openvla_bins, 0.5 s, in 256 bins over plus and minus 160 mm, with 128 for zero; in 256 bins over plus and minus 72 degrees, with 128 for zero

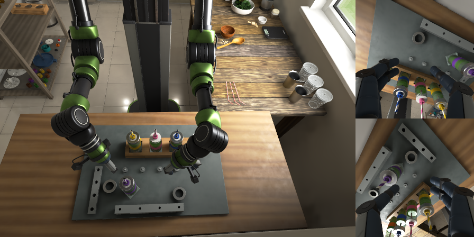R -263 162 746, -6 50 86, -75 -59 29, 64, tips 0 -41 145, 12 40 147, -12 40 146. L 14 186 752, -6 50 86, -94 27 -23, 64, tips 0 41 145, 12 -40 146, -12 -40 146. Base. Camera 1808, 6 -51 -86

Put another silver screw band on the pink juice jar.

114 152 119 128 132 135 129 128 128 128 128 128 128 128 128 128 130 157 118 128 127 126 130 128 128 128 128 128 128 128 128 128 128 128 128
